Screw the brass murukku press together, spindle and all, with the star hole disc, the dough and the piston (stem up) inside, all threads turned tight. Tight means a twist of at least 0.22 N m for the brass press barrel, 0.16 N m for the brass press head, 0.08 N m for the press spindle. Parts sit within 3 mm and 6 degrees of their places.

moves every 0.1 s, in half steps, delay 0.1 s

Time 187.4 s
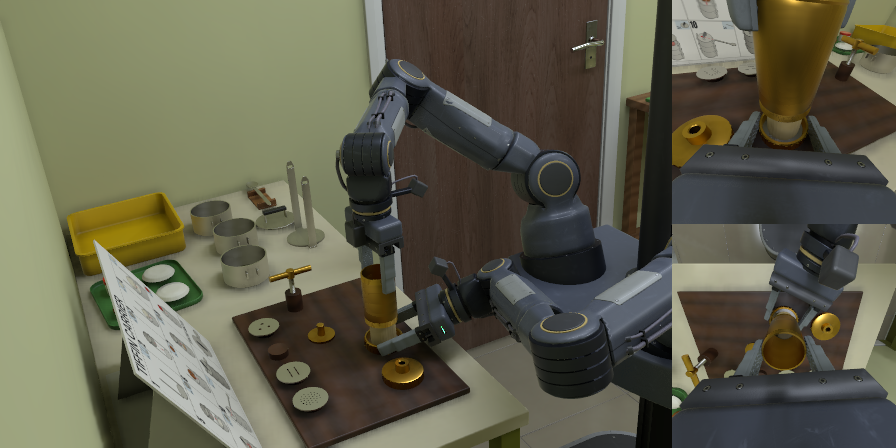C526 R502665526500600500547500412057e521601602 L500691526408539502503500600067e562650449

R503534500
R503524500
R501520501500504500500
R501510501500524500500e496506499
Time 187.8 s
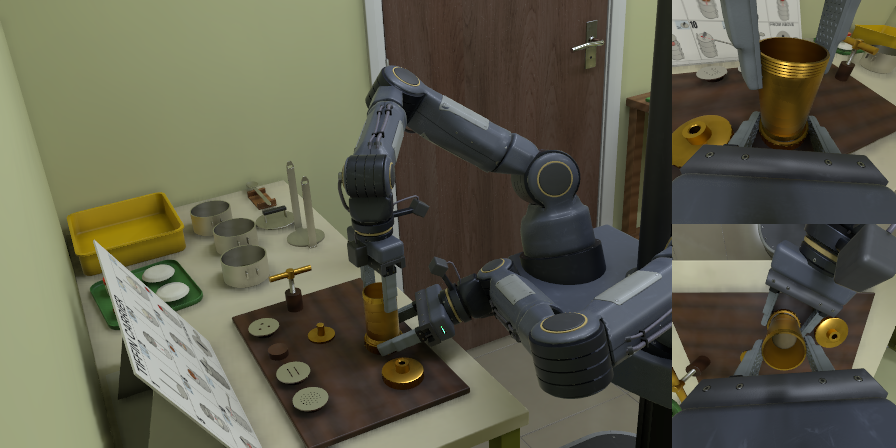C526 R502673526500600500547500412057e519604602 L500691526408539502503500600067e562650449

R501502499500550500500 L503504500501500499500
R501502499500578500500
R501502499500596500500
R501502499500604500500
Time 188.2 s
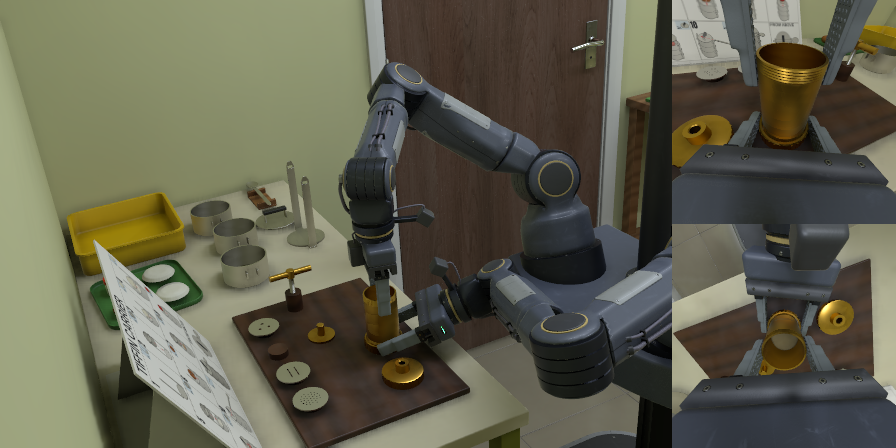C526 R502673526500600500506500400057e520602601 L500691526408538502503500600067e562651449

R500502500500608500500e514482492
R501502501500606500500
R501502501500608500500
R501502501500606500500
